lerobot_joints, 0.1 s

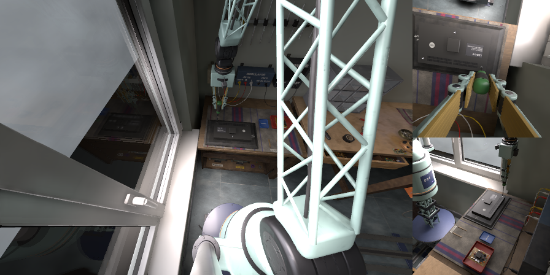R joints -16 39 112 1 30 -166, 714 195 248, 0 1 -100, -2 100 1, 31. Torso joints 211. Camera 49 217 882, 54 5 -84, 9 -100 0
{"j1.pos": -15.8, "j2.pos": 38.6, "j3.pos": 111.8, "j4.pos": 0.7, "j5.pos": 29.7, "j6.pos": -165.9, "grip.pos": 17, "t1.pos": 210.8}

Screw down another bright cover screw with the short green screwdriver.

{"j1.pos": -15.8, "j2.pos": 38.9, "j3.pos": 112.4, "j4.pos": 0.5, "j5.pos": 28.3, "j6.pos": -161.7, "grip.pos": 0, "t1.pos": 210.8}
